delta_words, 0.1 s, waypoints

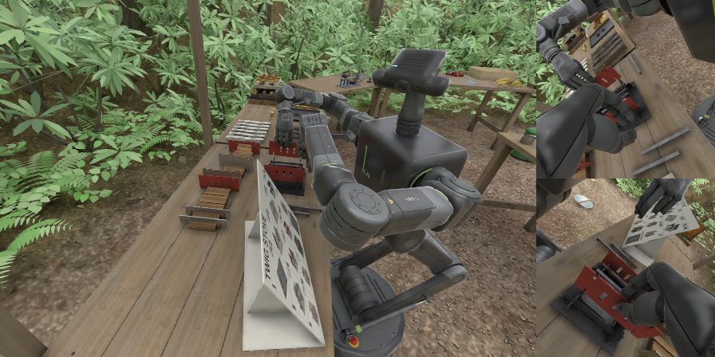R 105 488 990, 3 100 -7, 3 -7 -100, 0, tips 16 42 124, 21 54 126, 5 52 125, -12 49 121, -27 50 109. L 164 443 733, 1 100 4, -17 4 -99, 13, tips 15 -33 124, 23 -60 125, 6 -61 126, -10 -40 66, -22 -39 59. Base. Camera 644, 2 56 83, 100 -4 0

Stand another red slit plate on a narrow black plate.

R right 3 down 5 near 1 tipaway 0t502534481i499477489m500493497r500496498l500500500 L left 1 up 1 close 1t500500500i500500500m500500500r500500500l501500499 B500500500
